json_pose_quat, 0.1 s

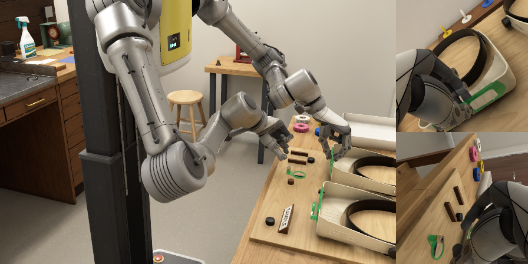R 444 48 935, 64 1 -77, -1 100 0, 12, tips 16 31 122, 18 71 124, 7 47 80, -11 43 71. L 568 106 929, 0 0 -100, -100 -5 0, 1, tips 18 -45 133, 25 -63 134, 7 -62 135, -11 -45 62. Base. Camera 571 -1009 1466, -33 85 -40, 93 36 0
{"right": {"position": [0.444, 0.048, 0.935], "rotation": [0.341, -0.003, 0.940, 0.002], "gripper": 0.012, "thumb": [0.016, 0.031, 0.122], "index": [0.018, 0.071, 0.124], "middle": [0.007, 0.047, 0.080], "ring": [-0.011, 0.043, 0.071]}, "left": {"position": [0.568, 0.106, 0.929], "rotation": [0.000, -0.724, 0.690, 0.001], "gripper": 0.001, "thumb": [0.018, -0.045, 0.133], "index": [0.025, -0.063, 0.134], "middle": [0.007, -0.062, 0.135], "ring": [-0.011, -0.045, 0.062]}, "base": [0.000, 0.000, 0.000]}

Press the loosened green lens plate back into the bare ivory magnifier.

{"right": {"position": [0.444, 0.048, 0.934], "index": [0.017, 0.071, 0.123], "ring": [-0.011, 0.043, 0.072]}, "left": {"position": [0.567, 0.107, 0.930], "rotation": [0.000, -0.721, 0.693, 0.001], "gripper": 0.000, "thumb": [0.019, -0.057, 0.129], "index": [0.024, -0.060, 0.133], "middle": [0.006, -0.055, 0.132], "ring": [-0.011, -0.046, 0.060]}}
